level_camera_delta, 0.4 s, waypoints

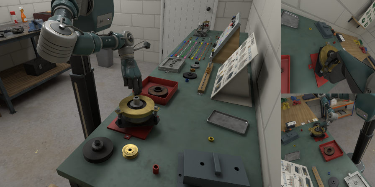R -31 412 729, 0 100 0, 31 0 -95, 22, tips 14 28 124, 24 64 125, 6 66 125, -10 41 62, -22 40 55. Base. Camera 534, -1 51 86, 100 2 0

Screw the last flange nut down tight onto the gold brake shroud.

R498500499500391499499t500500500i500500500m500499500r500500502l500500502 B500500500
